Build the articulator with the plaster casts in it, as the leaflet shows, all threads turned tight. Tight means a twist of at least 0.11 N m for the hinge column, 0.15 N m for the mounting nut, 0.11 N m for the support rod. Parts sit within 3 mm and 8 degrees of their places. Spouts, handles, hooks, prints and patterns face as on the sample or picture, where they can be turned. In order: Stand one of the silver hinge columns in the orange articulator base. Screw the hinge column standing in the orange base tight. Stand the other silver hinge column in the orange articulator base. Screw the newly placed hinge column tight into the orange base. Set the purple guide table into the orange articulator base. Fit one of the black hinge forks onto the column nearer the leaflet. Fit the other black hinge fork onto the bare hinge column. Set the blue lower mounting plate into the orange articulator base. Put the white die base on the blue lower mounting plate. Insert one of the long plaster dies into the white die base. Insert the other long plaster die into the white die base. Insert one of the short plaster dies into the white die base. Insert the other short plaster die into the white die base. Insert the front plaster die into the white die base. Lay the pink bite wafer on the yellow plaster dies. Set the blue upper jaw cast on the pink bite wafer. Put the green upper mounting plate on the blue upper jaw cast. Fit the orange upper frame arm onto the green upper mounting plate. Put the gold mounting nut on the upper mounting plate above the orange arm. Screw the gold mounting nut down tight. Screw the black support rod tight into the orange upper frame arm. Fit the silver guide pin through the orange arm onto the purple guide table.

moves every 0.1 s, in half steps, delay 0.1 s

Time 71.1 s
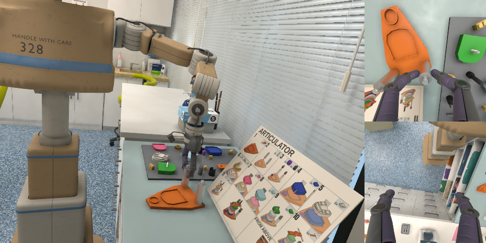C517 R362520419500600500594500533126t500426646i500574647e308450425 L521608454500600500472500596022t500520644i500481645e522518503

L496496499500414500500
L496498501500450500500
L498498502498480500500
Li500503499
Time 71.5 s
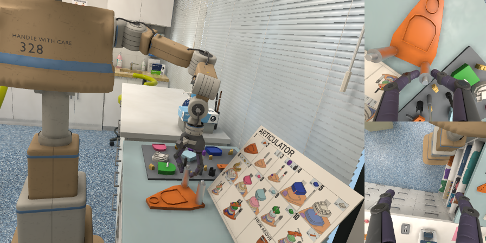C517 R362520419500600500594500533126t500426646i500574647e308450425 L521608454500600500415500553022t500520644i500481645e522519503

L498496502500500500500
hold
hold
hold
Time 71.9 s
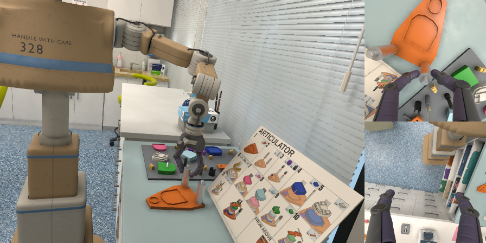C517 R362520419500600500594500533126t500426646i500574647e308450425 L521608454500600500414500551022t500520644i500481645e522519503

hold
hold
L498498502i500503500
hold
Lt500498499
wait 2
Lt500496500i500509498
Lt500491497i500516494
L498496502500514500500t500490497i500517494
L497498504500540500500t500489497i500517494
L497498504500574500500
